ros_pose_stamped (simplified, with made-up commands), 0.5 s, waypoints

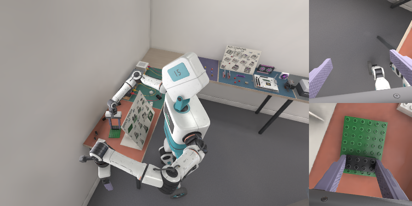R 519 -275 829, 4 17 -98, 98 -21 0, 62. L 532 255 1149, 0 0 -100, 0 -100 0, 128. Base. Camera 400 601 2029, -17 -67 -73, -98 21 4
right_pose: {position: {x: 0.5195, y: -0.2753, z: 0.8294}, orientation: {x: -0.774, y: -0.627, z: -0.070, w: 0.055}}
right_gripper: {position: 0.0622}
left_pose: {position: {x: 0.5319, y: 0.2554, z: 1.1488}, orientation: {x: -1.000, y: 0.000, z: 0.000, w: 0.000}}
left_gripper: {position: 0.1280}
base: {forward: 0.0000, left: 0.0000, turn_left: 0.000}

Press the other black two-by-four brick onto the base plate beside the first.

right_pose: {position: {x: 0.5198, y: -0.2752, z: 0.8370}, orientation: {x: -0.774, y: -0.627, z: -0.071, w: 0.055}}
right_gripper: {position: 0.0792}
left_pose: {position: {x: 0.5319, y: 0.2555, z: 1.1485}, orientation: {x: -1.000, y: 0.000, z: 0.000, w: 0.000}}
